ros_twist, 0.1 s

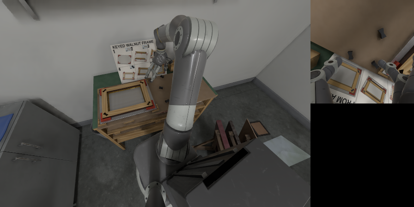R 593 -247 99, -1 0 -100, -28 96 1, 96, tips 0 -66 176, 30 125 157, 0 53 178, -30 124 157. Base. Head -29 56. Camera 17 122 663, 48 -28 -83, -49 -87 0

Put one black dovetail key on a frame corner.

twist: {linear: {x: 0.056, y: -0.112, z: -0.092}, angular: {x: 0.02, y: 0.00, z: 0.29}}
gripper: {position: 0.077}
thumb: {thumb_x: 0.000, thumb_y: 0.029, thumb_z: 0.003}
index: {index_x: 0.000, index_y: 0.000, index_z: 0.000}
middle: {middle_x: 0.000, middle_y: -0.036, middle_z: -0.051}
ring: {ring_x: 0.000, ring_y: 0.000, ring_z: 0.000}
cmd_vel: {linear: {x: 0.000, y: 0.000}, angular: {z: 0.00}}
head: {pan: 0.00, tilt: 0.00}
